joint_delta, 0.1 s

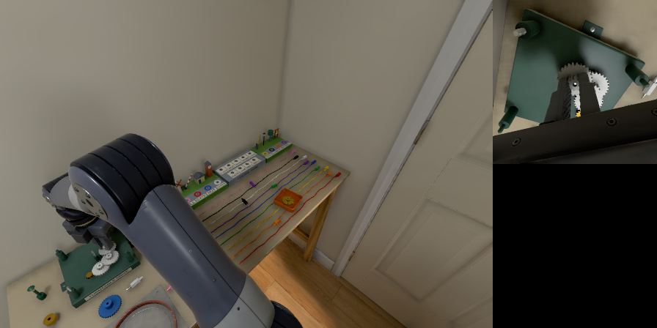R joints -19 42 72 0 65 67, 548 169 843, 0 0 -100, -74 -67 0, 13. Torso joints 390. Base. Camera 6 97 1428, 59 -52 -62, -66 -75 0

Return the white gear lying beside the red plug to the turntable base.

R500504503500492500487 B500500500
